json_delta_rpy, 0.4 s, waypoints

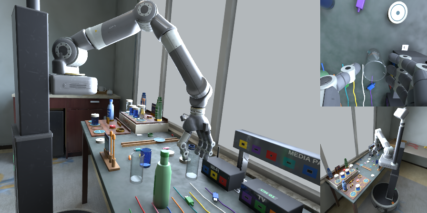R 416 -491 111, 3 -1 -100, 97 -23 3, 61, tips 0 -43 176, 30 42 178, 0 42 178, -30 42 178. Base. Camera -201 -937 421, 66 73 -15, 75 -66 8

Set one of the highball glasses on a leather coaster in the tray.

{"arm": {"position": {"x": 0.2, "y": 0.1, "z": 0.5}, "rotation": {"roll": -0.1, "pitch": -0.1, "yaw": 0.0}, "grip": 0.25, "thumb": {"thumb_x": 0.0, "thumb_y": 12.7, "thumb_z": 0.0}, "index": {"index_x": 0.0, "index_y": -12.6, "index_z": 0.0}, "middle": {"middle_x": 0.0, "middle_y": -12.5, "middle_z": 0.0}, "ring": {"ring_x": 0.0, "ring_y": -12.6, "ring_z": 0.0}}}
